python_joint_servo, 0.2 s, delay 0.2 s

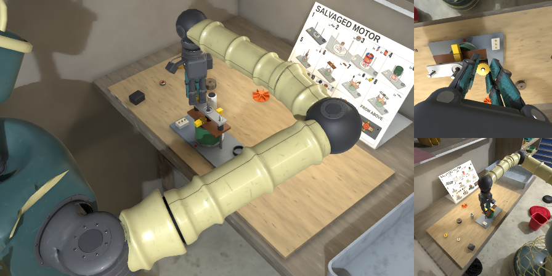R joints 103 34 87 109 -78 -90 -62, 666 -22 161, -1 0 -100, 68 74 0, 24. Torso joints 592. Base. Camera -227 -681 1068, 59 41 -70, 55 -84 -3
arm.servo_j([1.801, 0.585, 1.518, 1.906, -1.359, -1.578, -1.081])
arm.gripper.move(0.024)
torso.move(0.592)
base.move(0.000, 0.000, 0.000)

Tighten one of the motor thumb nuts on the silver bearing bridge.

arm.servo_j([1.858, 0.580, 1.450, 1.904, -1.327, -1.533, -0.239])
arm.gripper.move(0.015)
